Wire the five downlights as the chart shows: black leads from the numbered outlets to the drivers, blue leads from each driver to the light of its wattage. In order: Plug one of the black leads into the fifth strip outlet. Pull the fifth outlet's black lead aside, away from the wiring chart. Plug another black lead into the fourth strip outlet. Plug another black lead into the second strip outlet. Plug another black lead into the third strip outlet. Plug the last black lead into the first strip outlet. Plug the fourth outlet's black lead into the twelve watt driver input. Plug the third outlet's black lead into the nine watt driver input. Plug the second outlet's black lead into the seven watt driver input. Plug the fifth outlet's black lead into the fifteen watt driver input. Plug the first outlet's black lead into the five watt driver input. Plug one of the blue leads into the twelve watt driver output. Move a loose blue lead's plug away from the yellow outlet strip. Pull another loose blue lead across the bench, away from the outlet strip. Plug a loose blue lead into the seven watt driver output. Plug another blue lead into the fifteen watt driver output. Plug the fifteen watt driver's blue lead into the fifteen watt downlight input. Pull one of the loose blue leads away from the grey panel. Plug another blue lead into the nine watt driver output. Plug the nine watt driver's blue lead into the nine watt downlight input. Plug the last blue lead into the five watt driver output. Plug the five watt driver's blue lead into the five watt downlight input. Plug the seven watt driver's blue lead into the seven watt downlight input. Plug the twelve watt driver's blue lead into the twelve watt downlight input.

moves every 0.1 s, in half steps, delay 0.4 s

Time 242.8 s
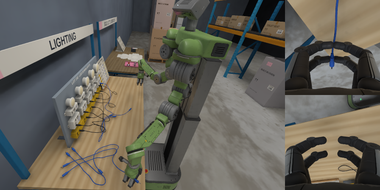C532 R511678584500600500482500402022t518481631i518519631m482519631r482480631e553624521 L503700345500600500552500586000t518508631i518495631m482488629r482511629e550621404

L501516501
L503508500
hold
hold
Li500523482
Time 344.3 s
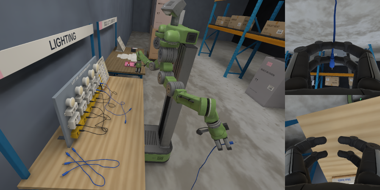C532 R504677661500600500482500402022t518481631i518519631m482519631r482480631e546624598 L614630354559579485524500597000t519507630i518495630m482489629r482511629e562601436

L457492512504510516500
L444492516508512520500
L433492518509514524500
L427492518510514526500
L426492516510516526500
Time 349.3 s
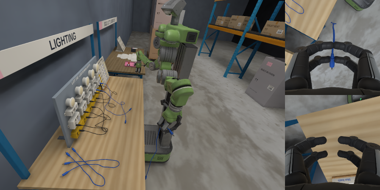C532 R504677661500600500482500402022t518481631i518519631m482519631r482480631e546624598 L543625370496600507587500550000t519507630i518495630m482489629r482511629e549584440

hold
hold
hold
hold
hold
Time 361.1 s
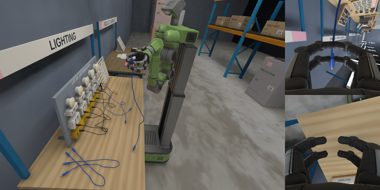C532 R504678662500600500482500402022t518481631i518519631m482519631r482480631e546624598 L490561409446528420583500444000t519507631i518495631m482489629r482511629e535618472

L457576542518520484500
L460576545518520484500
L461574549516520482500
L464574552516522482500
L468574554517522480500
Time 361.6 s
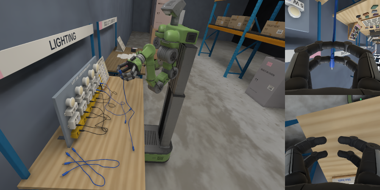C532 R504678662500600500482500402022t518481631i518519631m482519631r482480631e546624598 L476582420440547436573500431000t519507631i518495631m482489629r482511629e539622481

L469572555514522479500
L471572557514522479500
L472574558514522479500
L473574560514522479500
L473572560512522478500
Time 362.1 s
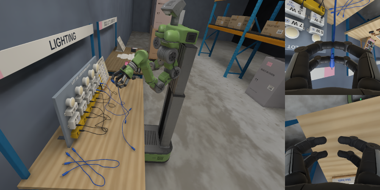C532 R504678662500600500482500402022t518481631i518519631m482519631r482480631e546624598 L465604435439566456558500419000t519507631i518495631m482489629r482511629e542624486

L473572560512522478500
L477572561510522478500
L480570564508522479500
L481570566508522479500
L486570567507520478500
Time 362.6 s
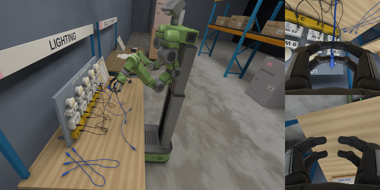C532 R504678662500600500482500402022t518481631i518519631m482519631r482480631e546624598 L457625452448582477541500409000t519507631i518495631m482489629r482511629e543624488

L490568569505520479500
L492566572504520480500
L492566572504518480500
L488568570505518482500
L477566567504516483500
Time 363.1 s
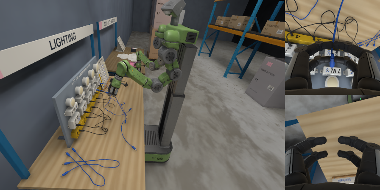C532 R504678662500600500482500402022t518481631i518519631m482519631r482480631e546624598 L451645470464593492522500402000t519508631i518495631m482489629r482511629e539625489

L456560556502512487500
L436552542502510490500
L420542525
L412534510500502500500
L419524503
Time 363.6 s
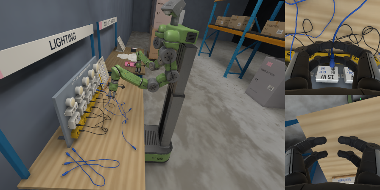C532 R504678662500600500482500402022t518481631i518519631m482519631r482480631e546624598 L447664490481598499505500400000t519508631i518495631m482489629r482511629e532626491

L433516501
L456510499
L473506497
L487500498
hold
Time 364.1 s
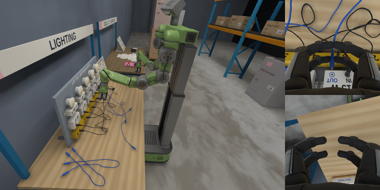C532 R503678662500600500482500402022t518481631i518519631m482519631r482480631e546624598 L426676497488599500500500400000t519507631i518495631m482489629r482511629e511623493

hold
hold
hold
hold
L500500497
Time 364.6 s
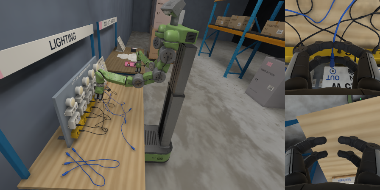C532 R504678662500600500482500402022t518481631i518519631m482519631r482480631e546624598 L419678497487599500500500400000t519507631i518495631m482489629r482511629e505621493

hold
hold
hold
hold
L501498499
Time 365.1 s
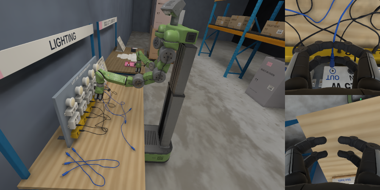C532 R504678662500600500482500402022t518481631i518519631m482519631r482480631e546624598 L419678497486599500500500400000t519507631i518495631m482489629r482511629e505621493

L496498498
L492498497
L492498497
L493500498
L494500500
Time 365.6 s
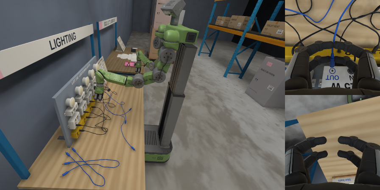C532 R504678662500600500482500402022t518481631i518519631m482519631r482480631e546624598 L418678497486599500500500400000t519507631i518495631m482489629r482511629e504621493

L494496500501500501500
L496492498
L496490498
L494488500
L492488500
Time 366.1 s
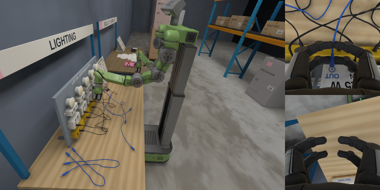C532 R504678662500600500482500402022t518481631i518519631m482519631r482480631e546624598 L416679497486599500500500400000t519507631i518495631m482489629r482511629e502620493

L489490499
L487492498
L489494499
L486492499
L483490499
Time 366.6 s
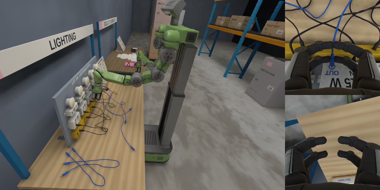C532 R504678662500600500482500402022t518481631i518519631m482519631r482480631e546624598 L415677497486599500500500400000t519507631i518495631m482489630r482511630e501619493

L480490499
L480490499
L483490499m500522485
L486490499
L489490499
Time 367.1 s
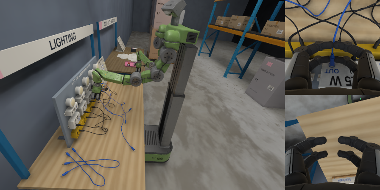C532 R504677662500600500482500402022t518481631i518519631m482519631r482480631e546624598 L413677497487599500500500400000t519507631i518495631m482489630r482511630e498617493

L493492498r500479485
L497494500
L500496500
L503496500
L503496500
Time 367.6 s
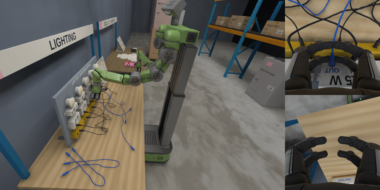C532 R504678662500600500482500402022t518481631i518519631m482519631r482480631e546624598 L413677497487599500500500400000t519507631i518495631m482489630r482511630e498617493

hold
hold
Lt499486490i500520484m500519487r500481487
L501498499t499495495i500508492m500510494r500490494
Lt499506499i500494498m500498499r500502499
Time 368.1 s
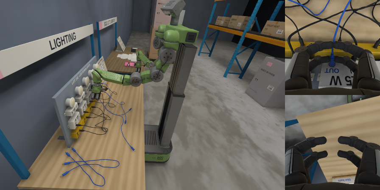C532 R504678662500600500482500402022t518481631i518519631m482519631r482480631e546624598 L413677497486599500500500400000t519507631i518495631m482489630r482511630e499618493

Lt500510500i500488499m500494501r500506501
Lt500511501i500487500m500494500r500507500
Lt500507501i500490501m500494501r500506501
Lt500502500i500496500m500498500r500503500
L504498499t500499500i500500501r500500501
L504492499m500501500r500499500
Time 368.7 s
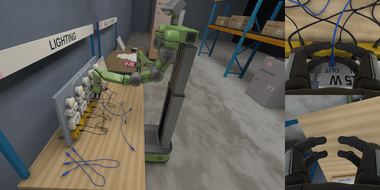C532 R504678662500600500482500402022t518481631i518519631m482519631r482480631e546624598 L413677497486599501500501400010t518514630i518488630m482485630r482514630e499618493

L510486499
L533484500501496499500
L559486500501490499500
L589484500500486500500
L610482499500484497500
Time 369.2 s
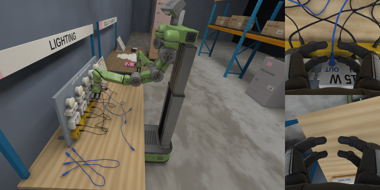C532 R504678662500600500482500402022t518481631i518519631m482519631r482480631e546624598 L414675497486599500500500400019t518517630i518482631m482482630r482517631e500618493

L618484493500478497500
L616488478500470497500
L604500454500458494500
L587512429502446493500
L561520409502436493500
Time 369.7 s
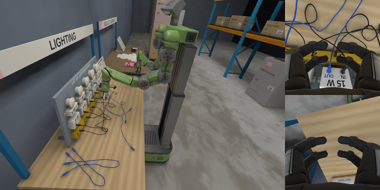C532 R504678662500600500482500402022t518481631i518519631m482519631r482480631e546624598 L434671497486599499512501401018t518517630i518483631m482483630r482517631e516623493

L540524396503432494500
L535526390503432494500
L538526390503434494500
L545524392502436496500
L552524393500438497500
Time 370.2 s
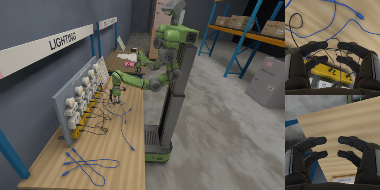C532 R504678662500600500482500402022t518481631i518519631m482519631r482480631e546624598 L457673479490599495556501417018t518517630i518483631m482483630r482517631e538625490

L561522398500438497500
L567522404501438499500
L574524408501438499500
L578524410501438499500
L571524408501436499500
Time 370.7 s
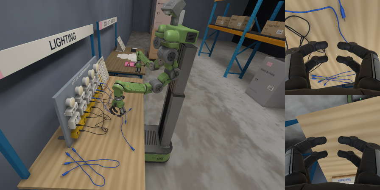C532 R504678662500600500482500402022t518481631i518519631m482519631r482480631e546624598 L469680450497600495593501464018t518517630i518483631m482483630r482517631e540625486

L564526404501436499500
L557530399503436500500
L550538403501438501500
L537552425500448500500
L525562450500460500500
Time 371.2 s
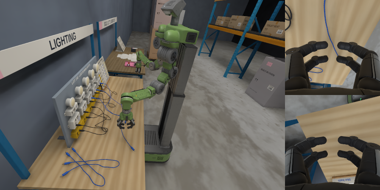C532 R504678662500600500482500402022t518481631i518519631m482519631r482480631e546624598 L488687425500600498597500523018t518517630i518483631m482483630r482517631e542625482

L512554475497474500500
L505536493497486500500
L500518500
hold
hold
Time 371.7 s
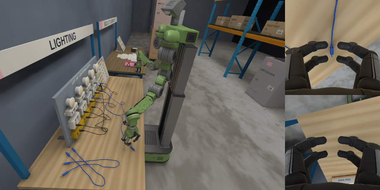C532 R504677661500600500482500402022t518481631i518519631m482519631r482480631e546624598 L498700405500600502576499565018t518517630i518483631m482483630r482517631e538626470

hold
L503508500t500502500i500498499m500498500r500502500
L501518501499502501500
L500526500499504501500
L500528500i500499500
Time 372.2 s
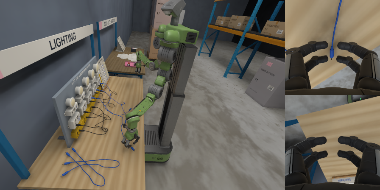C532 R504678662500600500482500402022t518481631i518519631m482519631r482480631e546624598 L498704405500600501573499568018t518517630i518483631m482483630r482517631e538628469

L501524499
L503520500
L501516501
L501514501
hold
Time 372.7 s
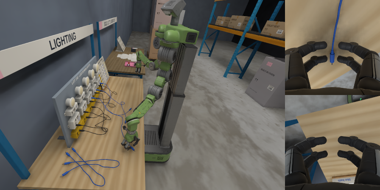C532 R504678661500600500482500402022t518481631i518519631m482519631r482480631e546624598 L498710405500600500575500567022t518519630i518481630m482481630r482519631e537629468

hold
hold
Lt500497501i500502501m500502501r500498501
Lt500495500i500504500m500504500r500496500
Li500505500m500505500
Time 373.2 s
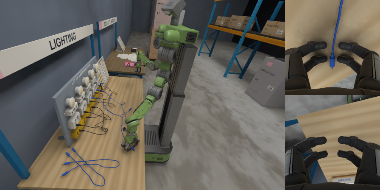C532 R504678662500600500482500402022t518481631i518519631m482519631r482480631e546624598 L498713404500600500574500567022t518519630i518481630m482481630r482519630e537630468

Lt500496500i500505500m500505500r500495500
Li500505500m500505500r500495500
Lt500498500i500504500m500504500
Lt500497500i500505500m500502500r500498500
Li500505500m500499500r500501500
Lt500497500
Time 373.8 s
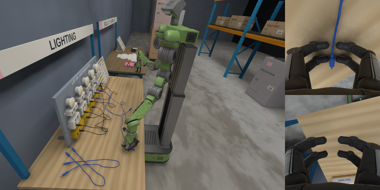C532 R504678662500600500482500402022t518481631i518519631m482519631r482480631e546624598 L498713404500600500574500567012t518514630i518486630m482486630r482514630e537630468

Lt500496500i500505500
Li500505500
Lt500496500
Lt500496500i500505500
Lt500498499i500504498m500504499r500497499
Lt500493495i500513492m500513494r500487494
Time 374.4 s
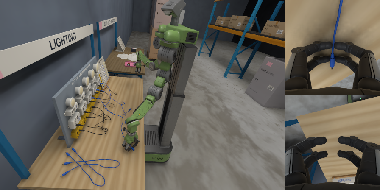C532 R504678662500600500482500402022t518481631i518519631m482519631r482480631e546624598 L498713404500600500574500567002t518510630i518492630m482486630r482514630e537630468

Lt500487490i500521484m500520487r500480487
Lt500485489i500523483m500521486r500478486
L500494500
L500484500i500520485
L501476499499500501500
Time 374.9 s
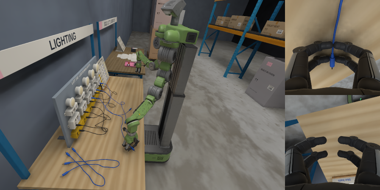C532 R504678662500600500482500402022t518481631i518519631m482519631r482480631e546624598 L498713404499600500574500567000t518508630i518494630m482488630r482512630e537630468

L503472500
L501470501
L503474503
L503484500i500520485
hold
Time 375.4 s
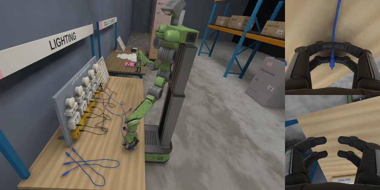C532 R504677661500600500482500402022t518481631i518519631m482519631r482480631e546624598 L498710404499600500575501567000t518506629i518497629m482489629r482511629e538629468

hold
hold
hold
L501500501
hold
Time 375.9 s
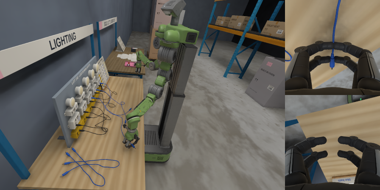C532 R504678662500600500482500402022t518481631i518519631m482519631r482480631e546624598 L498705404499600499575501567000t518506629i518496629m482489629r482511629e538628469

L501500501
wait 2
L494476505500506500500
L485452508500514500500
L477426513501520499500
L468406518501526499500
L459400526501534499500
L454404536501538499500
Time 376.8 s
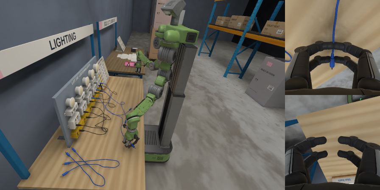C532 R504677661500600500482500402022t518481631i518519631m482519631r482480631e546624598 L497704405499600500576501565000t518506629i518496629m482489629r482511629e538628470

L448414547501540499500
L442424558503544500500
L440438568503548500500
L437448574501550499500
L436454578501550499500
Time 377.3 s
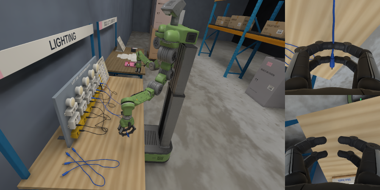C532 R504678662500600500482500402022t518481631i518519631m482519631r482480631e546624598 L486678412500600499592500539000t518506629i518496629m482489629r482511629e535619472

L434454579503550500500
L434456579503550500500
L434456579503552500500
L438456584503550500500
L444458587501548501500
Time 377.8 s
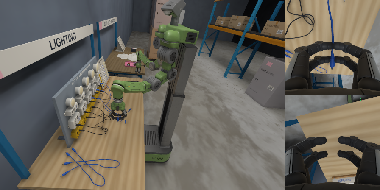C532 R504678662500600500482500402022t518481631i518519631m482519631r482480631e546624598 L470664430500600499600500499000t518506629i518496629m482489629r482511629e531614476

L453466594501546501500
L464470600501544501500
L478476607499540501500
L488482608500536503500
L495488610500532503500
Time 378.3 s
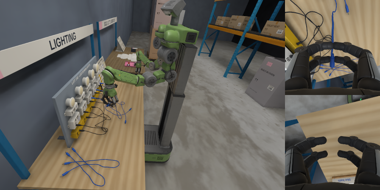C532 R504678662500600500482500402022t518481631i518519631m482519631r482480631e546624598 L453652452500600499589499454000t518506629i518496629m482489629r482511629e523608480

L498488610500530503500
L499488609500530503500
L499490609500530503500
L499490609500530503500
L498490610500530503500
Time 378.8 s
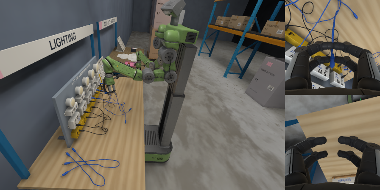C532 R504678662500600500482500402022t518481631i518519631m482519631r482480631e546624598 L446646482498600498566499425000t518506629i518496629m482489629r482511629e521605489

L499492612501528504500
L501494610501528504500
L502494609501528504500
L502496609501526504500
L501498608501524504500
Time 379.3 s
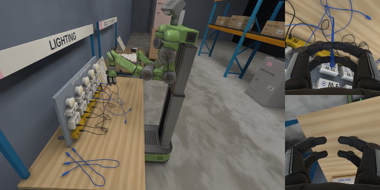C532 R504678662500600500482500402022t518481631i518519631m482519631r482480631e546624598 L445643516495600497539499408000t518506629i518496629m482489629r482511629e520603500

L498498607500524506500
L487502604501524507500
L467508598503522506500
L439514572501516504500
L416518547503510503500
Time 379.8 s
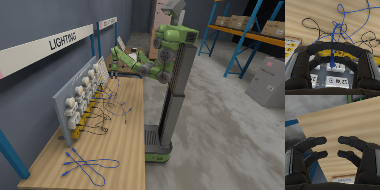C532 R504678662500600500482500402022t518481631i518519631m482519631r482480631e546624598 L445643543491600498517499402000t518506629i518496629m482489629r482511629e516602510

L411520521504504504500
L423516502
L446510495
L466504493
L485502495
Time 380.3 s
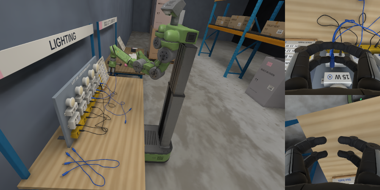C532 R504678662500600500482500402022t518481631i518519631m482519631r482480631e546624598 L432646567488599499500499400000t518506629i518496629m482489629r482511629e503598524

hold
hold
Le493524501
hold
hold
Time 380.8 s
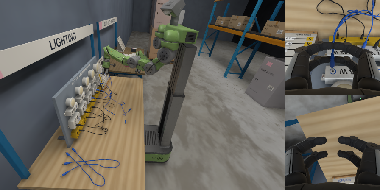C532 R504678662500600500482500402022t518481631i518519631m482519631r482480631e546624598 L419649568487599500499500400000t518506629i518496629m482489629r482511629e493593527

hold
hold
L503498494
hold
L503498494
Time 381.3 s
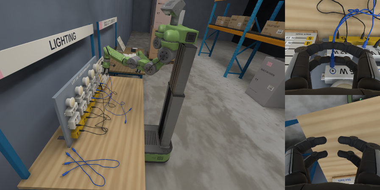C532 R504678662500600500482500402022t518481631i518519631m482519631r482480631e546624598 L419649568486599500500500400000t518506629i518496629m482489629r482511629e493594527

hold
L503498497
hold
L501498499
L496498498
L493498498
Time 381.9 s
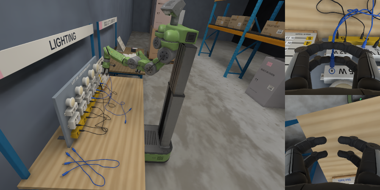C532 R504678662500600500482500402022t518481631i518519631m482519631r482480631e546624598 L419649567486599500500500400000t518506629i518496629m482489629r482511629e493595527

L492498497
L493498498
L494498497
L496496498
L496492498500500500500m500520487
L496490498
